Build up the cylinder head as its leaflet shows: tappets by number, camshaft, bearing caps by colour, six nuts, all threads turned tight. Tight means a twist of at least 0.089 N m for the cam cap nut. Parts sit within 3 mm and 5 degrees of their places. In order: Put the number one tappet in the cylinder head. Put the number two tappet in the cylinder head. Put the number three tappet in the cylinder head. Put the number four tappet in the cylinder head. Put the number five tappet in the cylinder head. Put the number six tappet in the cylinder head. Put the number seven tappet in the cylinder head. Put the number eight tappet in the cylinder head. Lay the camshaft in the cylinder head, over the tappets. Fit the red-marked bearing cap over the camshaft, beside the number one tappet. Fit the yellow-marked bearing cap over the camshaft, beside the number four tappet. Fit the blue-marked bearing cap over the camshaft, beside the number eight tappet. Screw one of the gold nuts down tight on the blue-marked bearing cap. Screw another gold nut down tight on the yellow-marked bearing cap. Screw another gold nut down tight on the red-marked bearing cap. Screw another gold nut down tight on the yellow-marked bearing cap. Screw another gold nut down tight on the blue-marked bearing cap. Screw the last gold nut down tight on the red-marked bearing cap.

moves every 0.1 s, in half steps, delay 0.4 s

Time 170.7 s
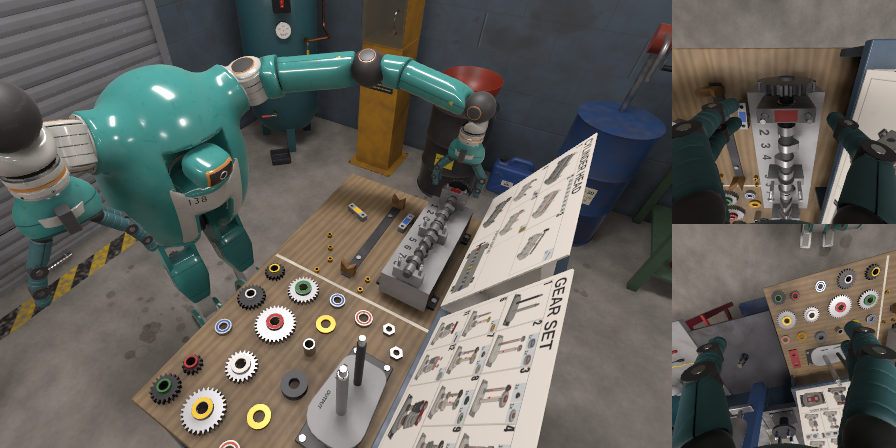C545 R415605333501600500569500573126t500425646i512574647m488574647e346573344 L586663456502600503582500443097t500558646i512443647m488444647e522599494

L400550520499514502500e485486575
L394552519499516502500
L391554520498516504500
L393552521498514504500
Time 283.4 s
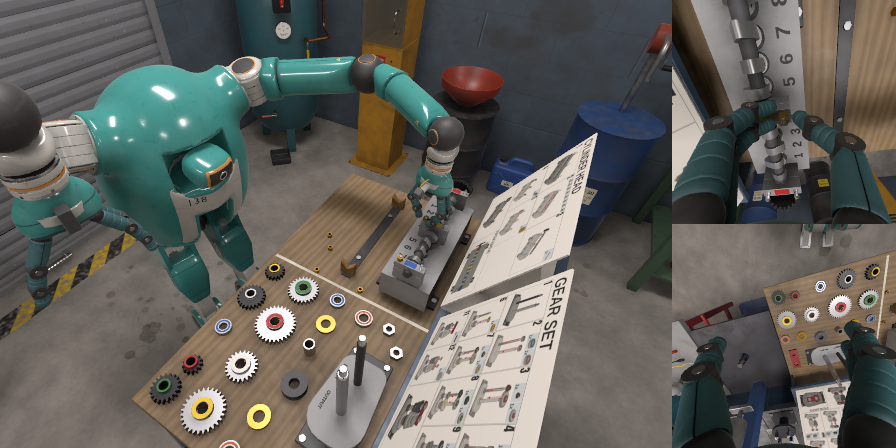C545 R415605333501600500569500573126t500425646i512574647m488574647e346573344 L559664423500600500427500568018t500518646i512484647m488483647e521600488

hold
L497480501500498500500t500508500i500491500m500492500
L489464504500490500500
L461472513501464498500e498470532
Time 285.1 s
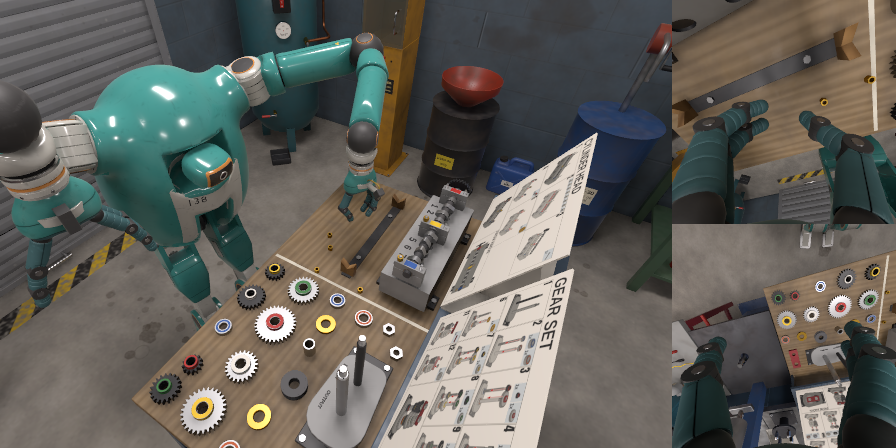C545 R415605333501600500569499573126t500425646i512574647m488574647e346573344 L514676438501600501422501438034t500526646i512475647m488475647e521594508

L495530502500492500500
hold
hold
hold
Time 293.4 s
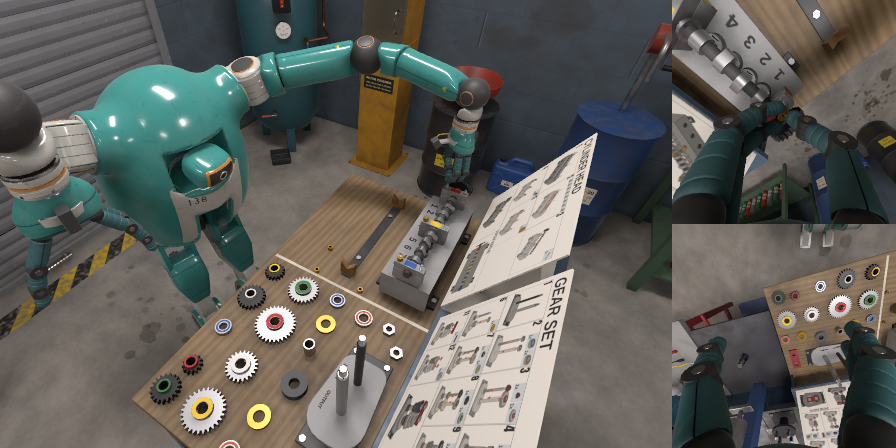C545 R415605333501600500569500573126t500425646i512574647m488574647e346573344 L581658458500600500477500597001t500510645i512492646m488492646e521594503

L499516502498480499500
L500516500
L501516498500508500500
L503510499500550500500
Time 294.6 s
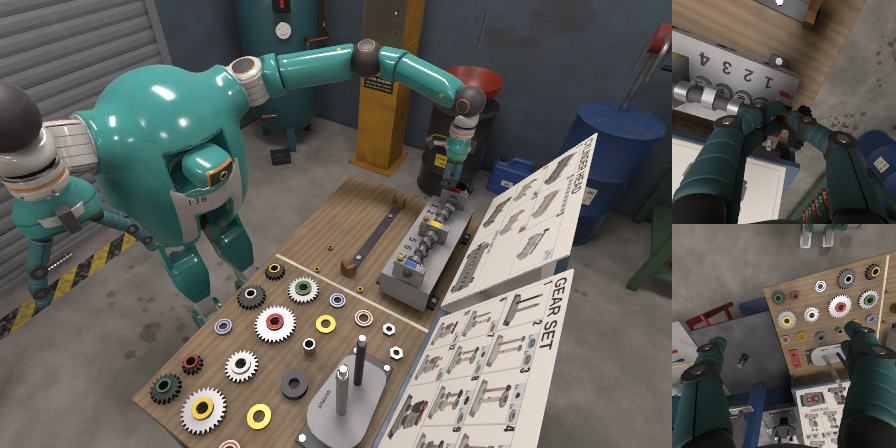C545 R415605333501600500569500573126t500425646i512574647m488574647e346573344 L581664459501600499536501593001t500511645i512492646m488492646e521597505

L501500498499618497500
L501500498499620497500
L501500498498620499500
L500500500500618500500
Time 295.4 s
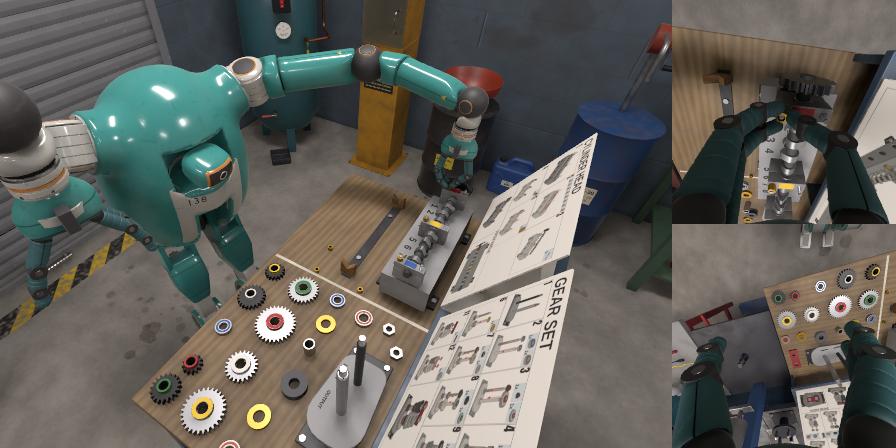C545 R415605333501600500569500573126t500425646i512574647m488574647e346573344 L581664458499600500583500444001t500511645i512492646m488492646e522600503

L499498502498618499500
L499498502498618499500
L499500502499620497500t500492496i500504498
L499500502499620497500
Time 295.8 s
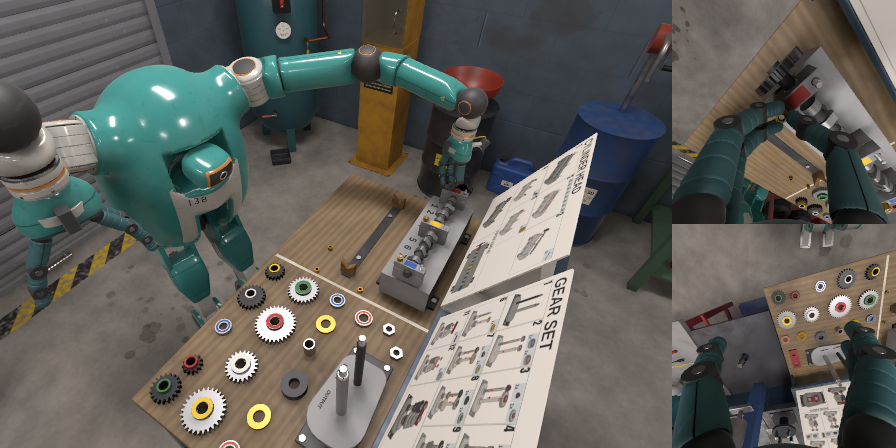C545 R415606333501600500569499573126t500425646i512574647m488574647e346573344 L581664458500600500508500400001t500511645i512493646m488492646e522600504

L501498503498618499500
L501498503498618499500
L501498503498618499500
L501498503498618499500
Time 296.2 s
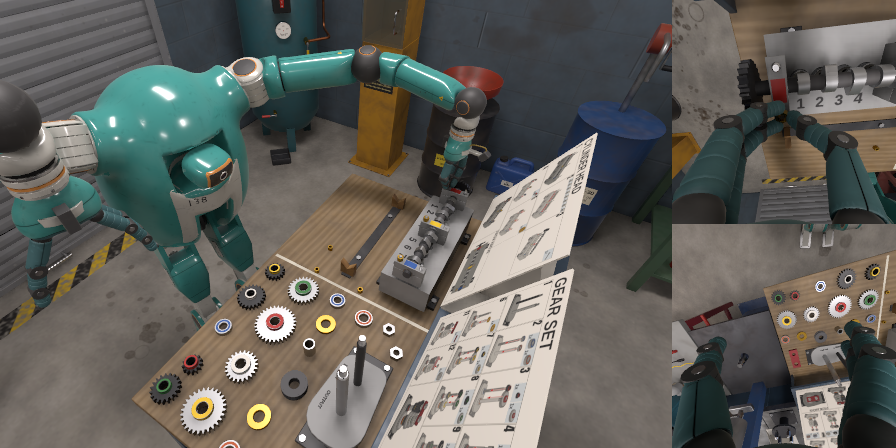C545 R415605333501600500569499573126t500425646i512574647m488574647e346573343 L580664458500600500427500431001t500511645i512493646m488492646e522601505

L501498503498610499500e501496498
L502498501500570500500
hold
hold
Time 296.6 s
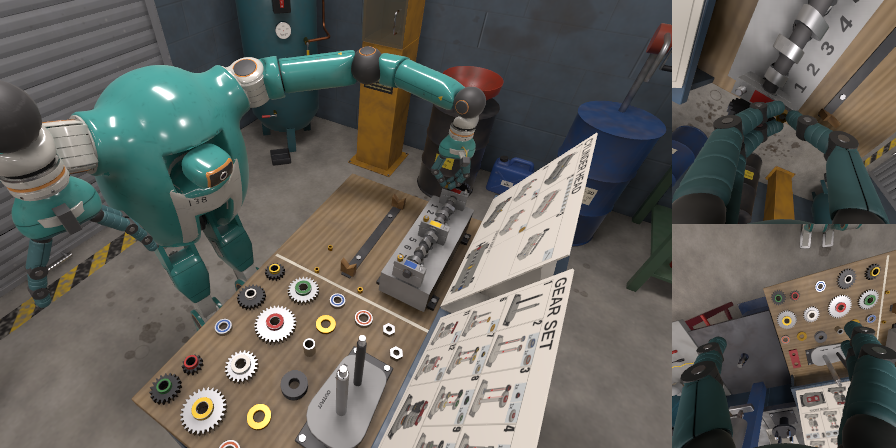C545 R415605333501600500569499573126t500425646i512574647m488574647e346573343 L580664458500600500401500514001t500511645i512493646m488492646e522602506

hold
L501498498500452500500t500494497i500504499m500503499
L501498498500404500500t500498499i500501500m500501500
L501498498500386500500t500501500i500499500m500499500
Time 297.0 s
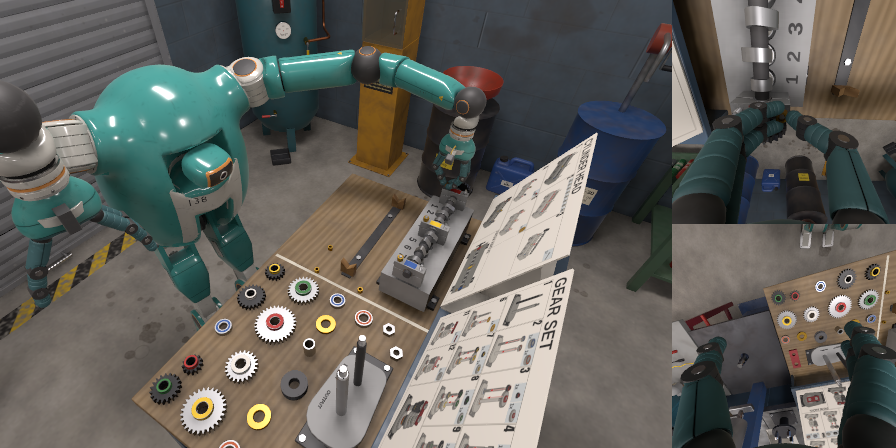C545 R415605333501600500569500573126t500425646i512574647m488574647e346573344 L580664459500600500415500553001t500511645i512492646m488492646e522602506

L501496498502386501500t500502500i500497500m500498500
L501496498502386501500t500503500i500496500m500497500
L501496498502386501500t500503500i500495500m500496500
L501498498502386501500i500496500
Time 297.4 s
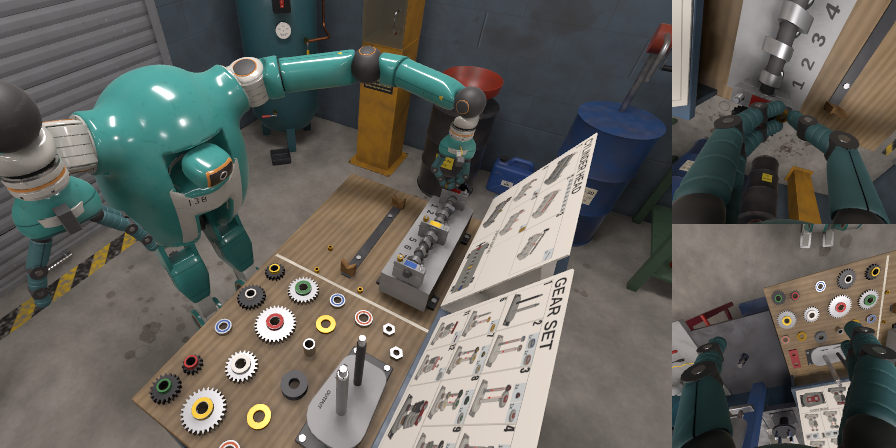C545 R415605333501600500569500573126t500425646i512574647m488574647e346573344 L580664458500600500401500510003t500512645i512493646m488492646e522601506

L504500497500386500500i500496500m500497500
L503502499500386500500m500497500
L502500501502386501500i500498500e498492495
L502500501502386501500t500501500m500498500
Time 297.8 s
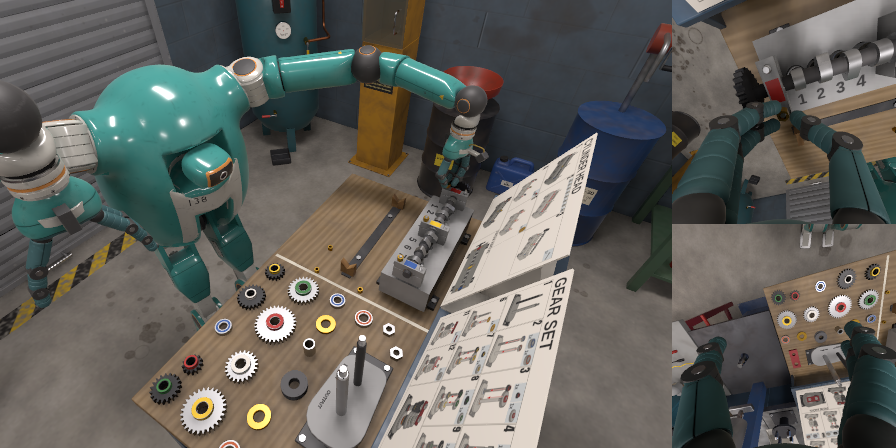C545 R415605333501600500569500573126t500425646i512574647m488574647e346573344 L580663458500600500428500431010t500516645i512488646m488488646e522601505

L501498498500388500500
L502502501501386503500
L503500504501386503500
L501500503502386501500i500499500
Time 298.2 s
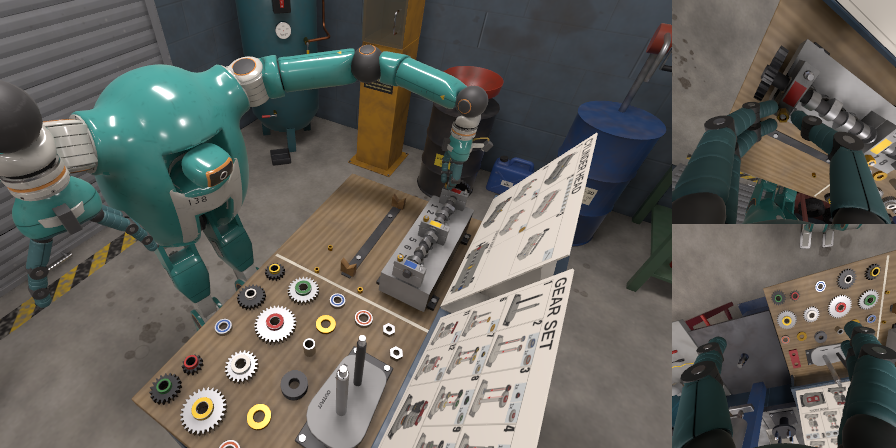C545 R415605333501600500569500573126t500425646i512574647m488574647e346573344 L581663458500600500505500400014t500516645i512485646m488485646e522600504

L501500503502386501500
L499500502502386501500
L499500502502386501500e496488503
L499498502500386500500
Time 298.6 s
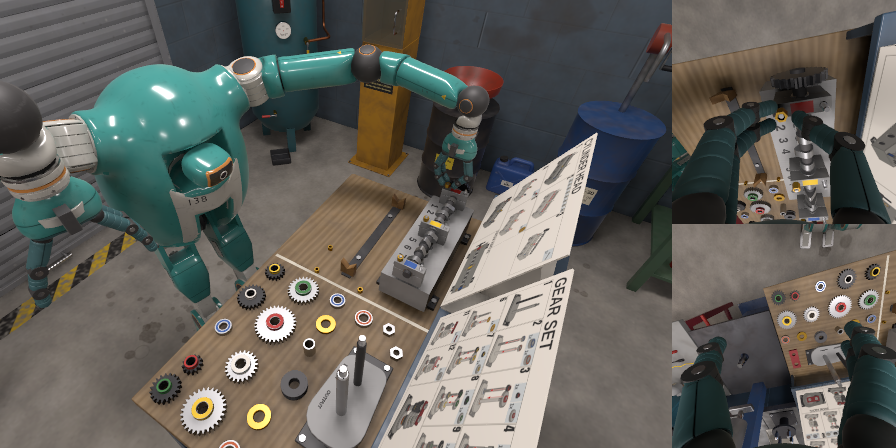C545 R415606333501600500569500573126t500425646i512574647m488574647e346573344 L581663458500600500579500439015t500517645i512485646m488484646e522600503

L497498501500386500500
L499500502502386501500
L499500502502386501500
L497502501502386501500
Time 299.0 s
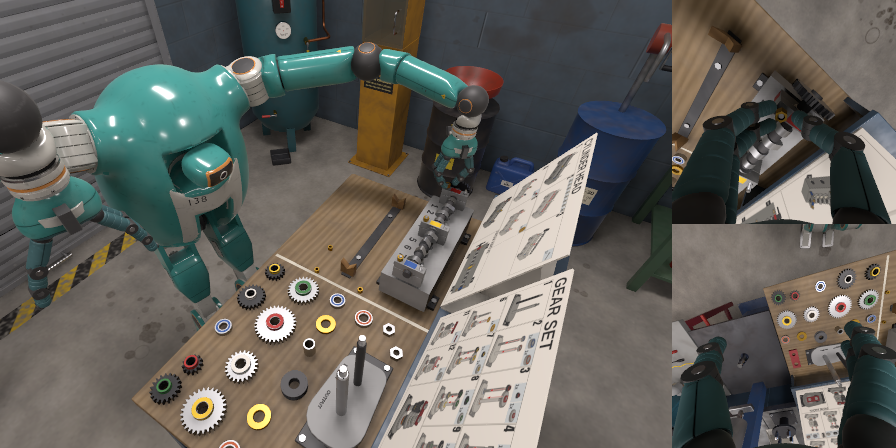C545 R415606333501600500569500573126t500425646i512574647m488574647e346573344 L581663459500600500598500520016t500517645i512484646m488484646e522598504

L497502501502386501500
L498504499499386502500
L496504498499394502500
L497502501502434501500
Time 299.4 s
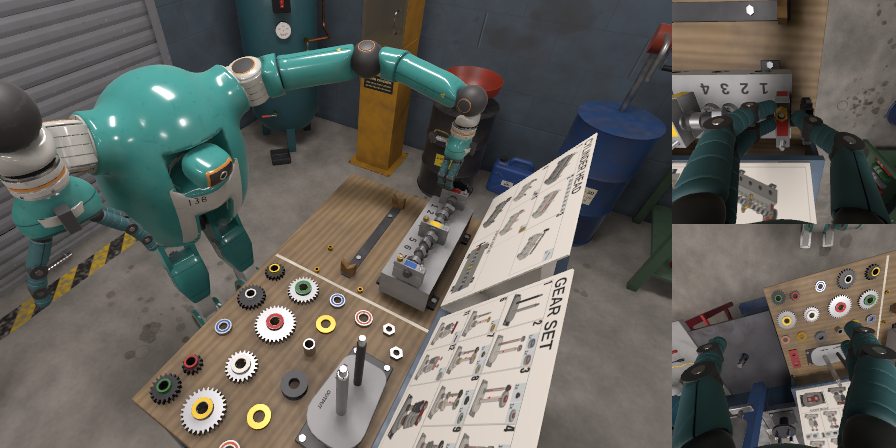C545 R415605333501600500569500573126t500425646i512574647m488574647e346573344 L581663459500600500548500588016t500517645i512484646m488484646e522597504

hold
L500500500500496500500
hold
hold
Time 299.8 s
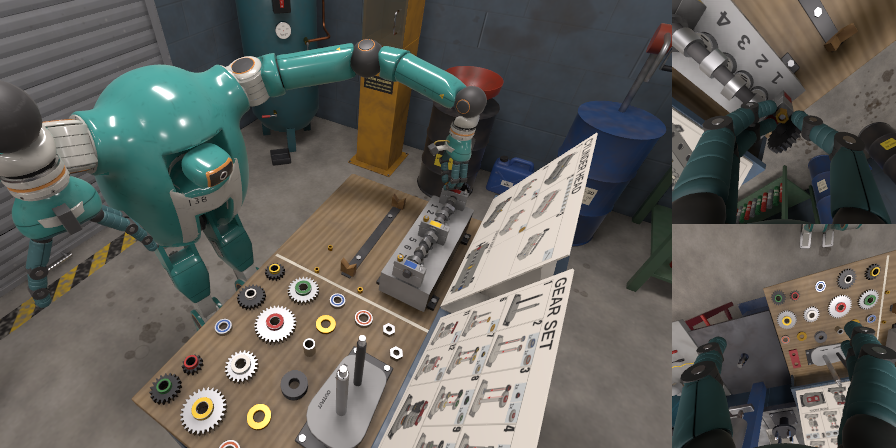C545 R415605333501600500569500573126t500425646i512574647m488574647e346573344 L580664459500600500472500596016t500517645i512484646m488484646e521597504

L500500500500484500500t500496500i500503500m500504500
L500500500500468500500t500495500i500504500m500505500e499490497
L500498500500468500500t500495500
L500498500500474500500t500495500i500504500m500505500
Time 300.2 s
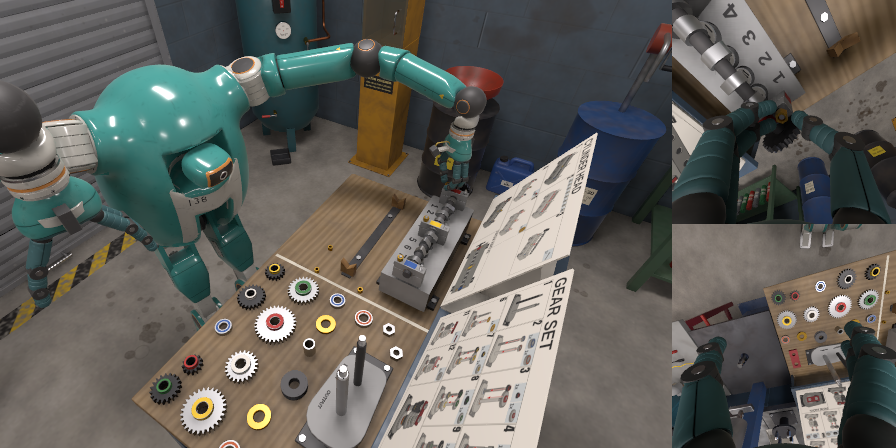C545 R415605333501600500569500573126t500425646i512574647m488574647e346573344 L580664459500600500467500594016t500517645i512484646m488484646e521596504

Lt500495500i500504500m500505500
L501500498500508500500t500500499i500504500m500505500
L501500498500554500500t500501499i500504500m500500499
L502502501498596499500t500496499i500501500m500501500
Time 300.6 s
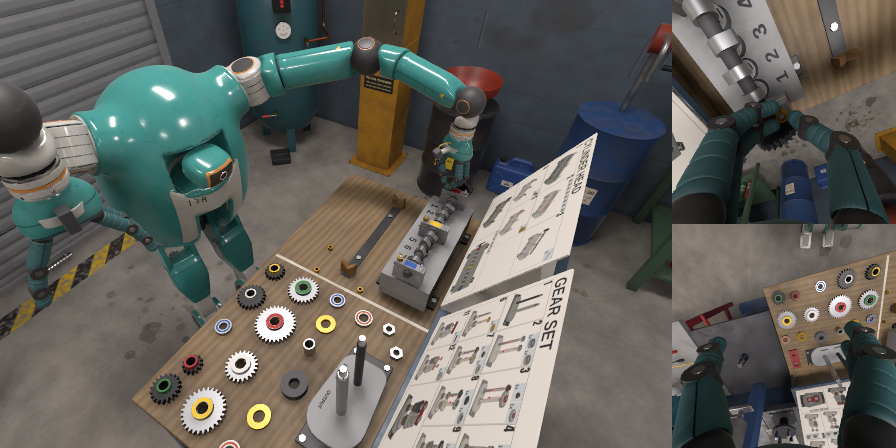C545 R415606333501600500569500573126t500425646i512574647m488574647e346573343 L580663459500600500449500586007t500512646i512487646m488489646e521595504

L502502501498614499500t500492498i500501499m500503499
L502500501499618497500t500489496i500503498m500505498
L503500499498618499500t500490496i500506497m500507497
L503500499500620500500
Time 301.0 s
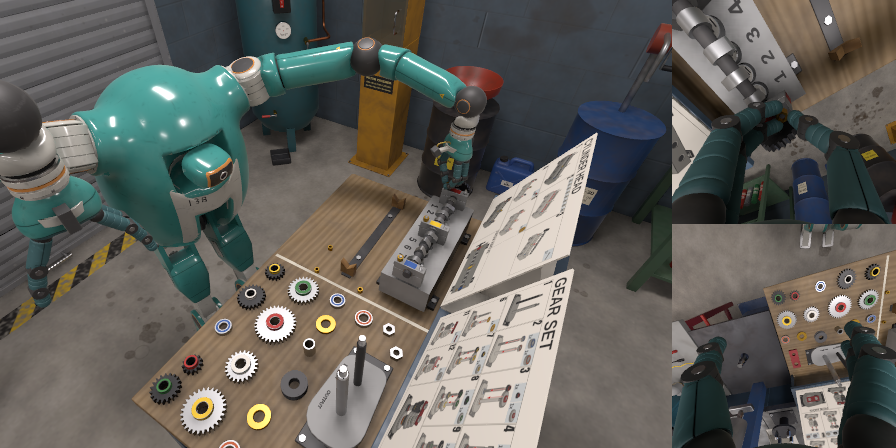C545 R415605333501600500569500573126t500425646i512574647m488574647e346573343 L580663459500600500471500596004t500513646i512491647m488492646e521595504

L501500498501620498500
L501500498499618497500
L501500498498618499500
L501500498500620500500
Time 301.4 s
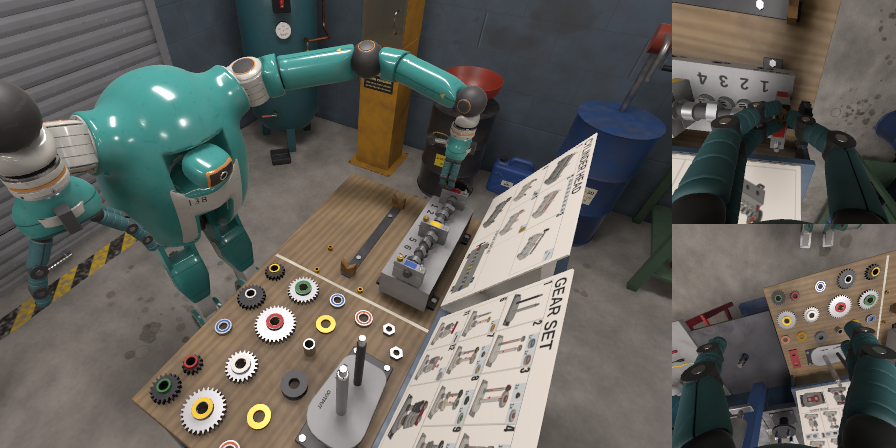C545 R415605333501600500569500573126t500425646i512574647m488574647e346573343 L581664459500600500556501583001t500510645i512490646m488492647e522597505

L498500499500620500500e500498496
L498500499498618499500
L498500499498618499500
L499500502499620497500
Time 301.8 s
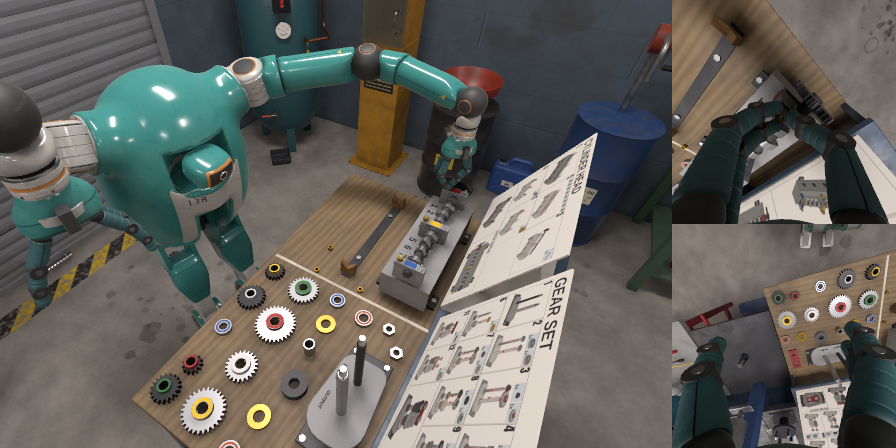C545 R415605333501600500569500573126t500425646i512574647m488574647e346573343 L581664458500600500600500508001t500510645i512490646m488492646e522599504

L499500502499620497500
L499500502500618500500
L499500502500618500500
L499500502499618497500
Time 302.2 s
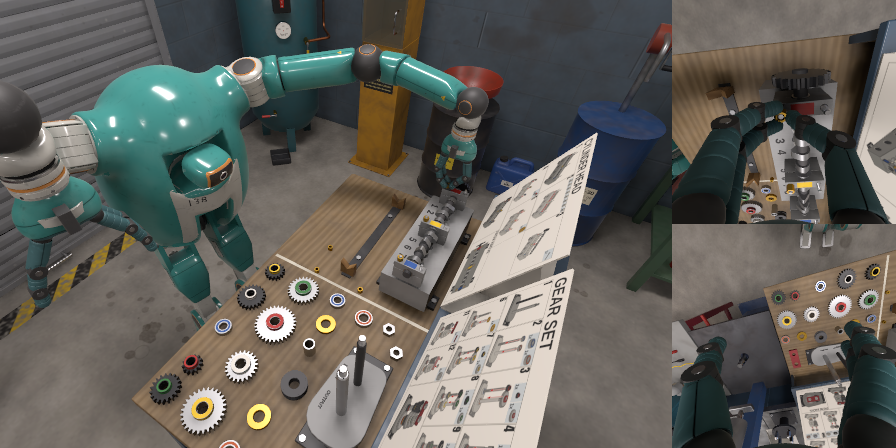C545 R415605333501600500569500573126t500425646i512574647m488574647e346573343 L581664458500600500569500427001t500510646i512491646m488492646e522599504

L501500503499618497500
L501500503498618499500
L501500503498620499500e498498504
L503500504498618499500
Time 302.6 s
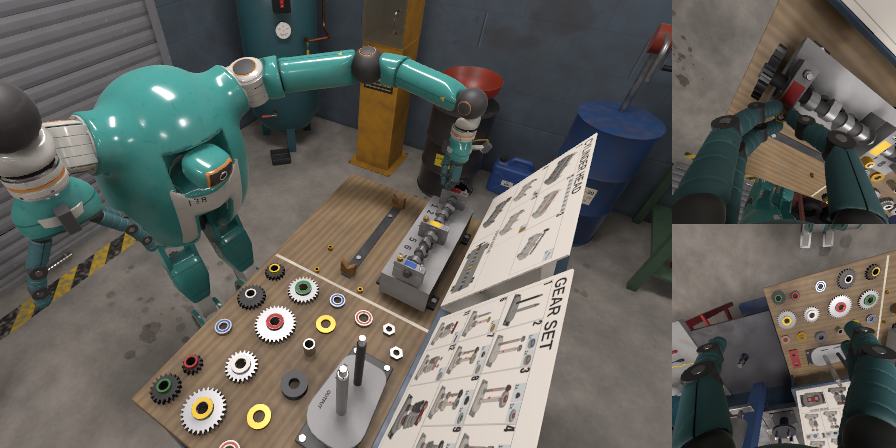C545 R415606333501600500569499573126t500425646i512574647m488574647e346573343 L580664458500600500486500401001t500510646i512491646m488492646e522601504

L503500504499618497500
L503500504499618497500
L503500504498618499500
L504500502498612499500
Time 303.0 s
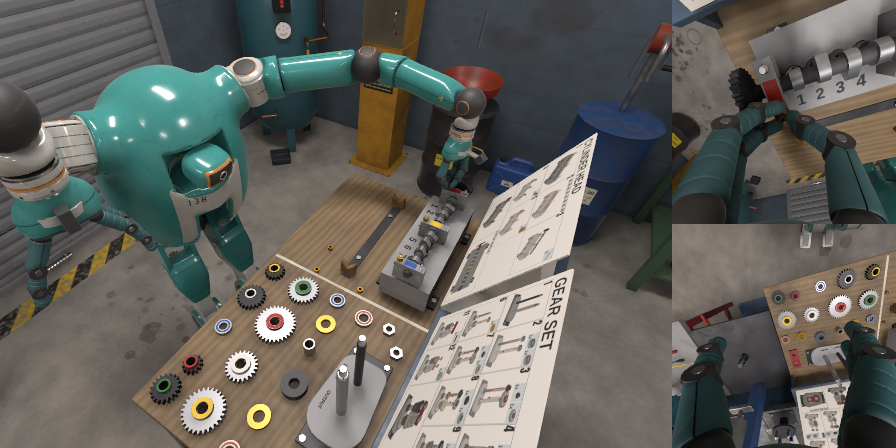C545 R415605333501600500569499573126t500425646i512574647m488574647e346573344 L580664458500600500414500450001t500510646i512491646m488492646e522601505

L502500501498570499500
L503500499500524500500
hold
hold
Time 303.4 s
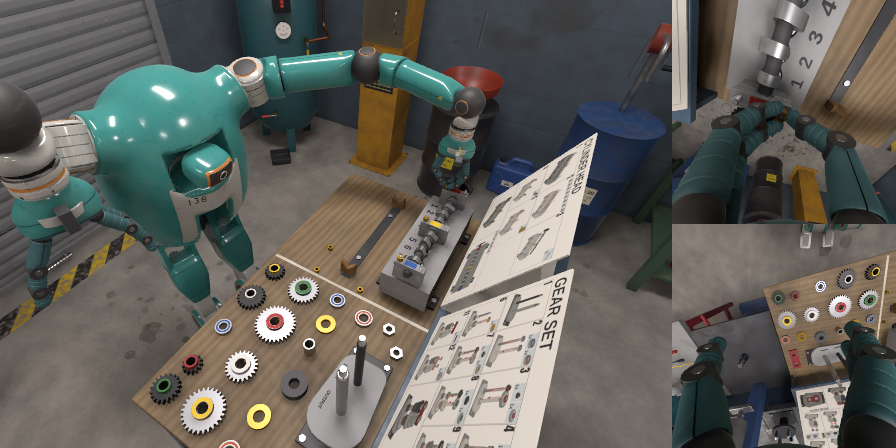C545 R415606333501600500569500573126t500425646i512574647m488574647e346573344 L580664459500600500406500535001t500510646i512491646m488492646e522602506

L501500498500452500500t500493497i500503499m500504498
L502500496500404500500t500498499i500501500m500501500
L502498496500386500500t500501500i500499500m500499500e499490497
L504496497500386500500t500502500i500497500m500498500
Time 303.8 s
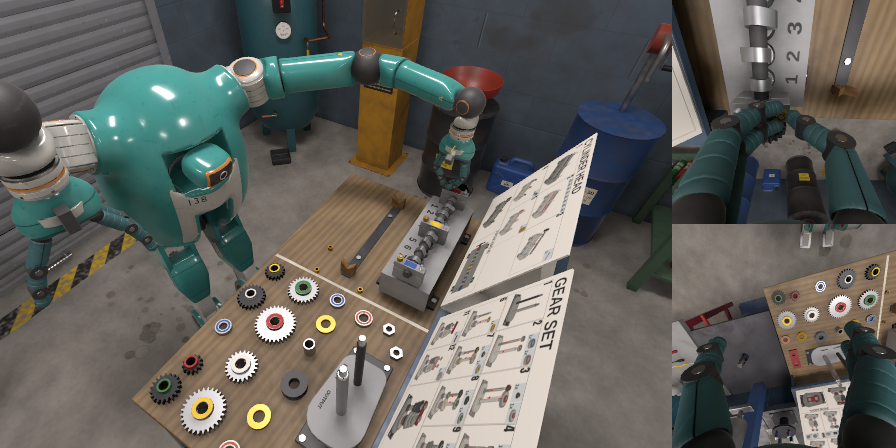C545 R415605333501600500569499573126t500425646i512574647m488574647e346573344 L580664459500600500416499554001t500510646i512491646m488493646e522603506

L504496497502386501500t500503500i500496500m500497500
L502498496502384501500t500503500i500495500m500496500
L502498496502384501500t500504499i500494500m500494500
L503498499500386500500i500497501m500495500
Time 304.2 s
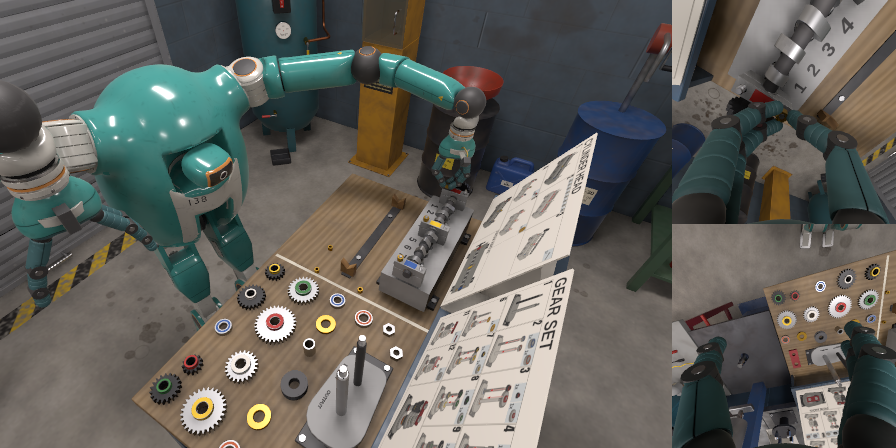C545 R415605333501600500569500573126t500425646i512574647m488574647e346573344 L580664458500600500401500489004t500512646i512491646m488491647e522602506

L502500501500388500500
L502500501502386501500t500501500
L502502501502386501500t500499500
L502502501502386501500t500499500e499490497
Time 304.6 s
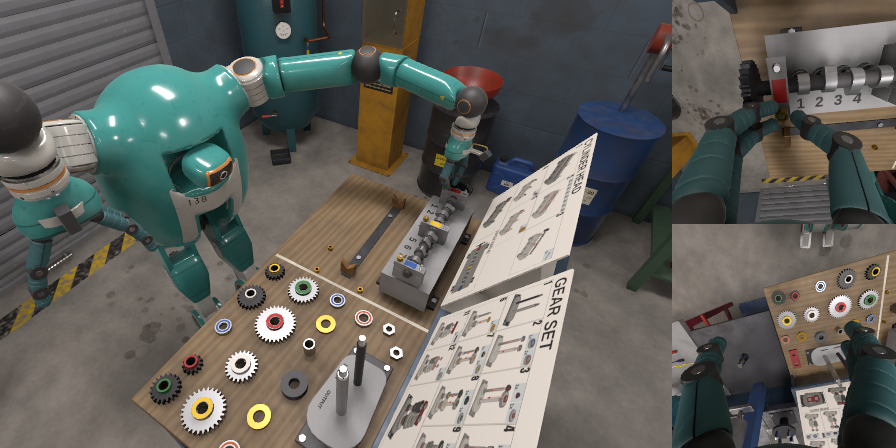C545 R415606333501600500569500573126t500425646i512574647m488574647e346573344 L580663458500600500444500417014t500516646i512485646m488486647e522601504

L501500503502384501500
L502498501500386500500
L502498501500386500500
L501500503501386503500
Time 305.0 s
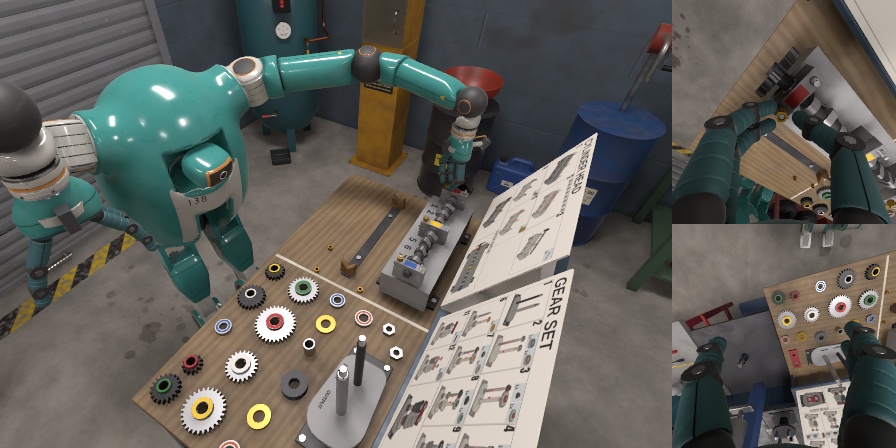C545 R415605333501600500569500573126t500425646i512574647m488574647e346573344 L581663458500600500526500403016t500517645i512484647m488484647e522601504

L499500502501388503500
L499500502502388501500
L499500502502386501500
L499500502500386500500
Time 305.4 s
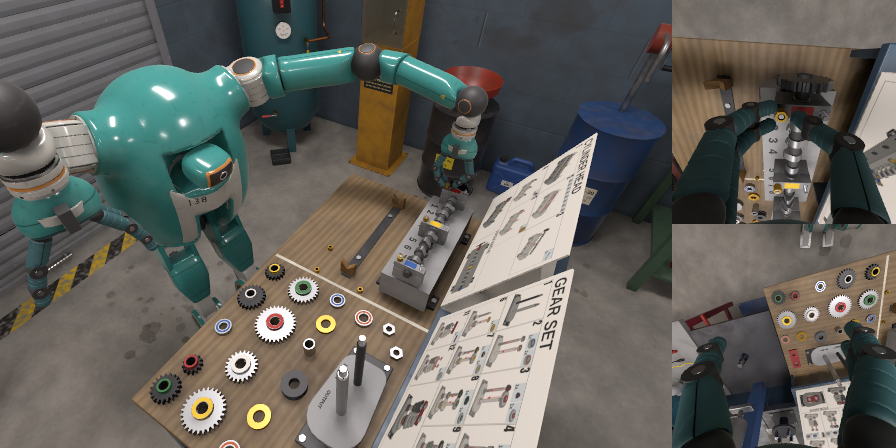C545 R415605333501600500569500573126t500425646i512574647m488574647e346573344 L581663458500600500590500457016t500517645i512484647m488484647e522599504

L498500504500386500500
L496500503502386501500e498488499
L497502501501386503500
L498502499500386500500
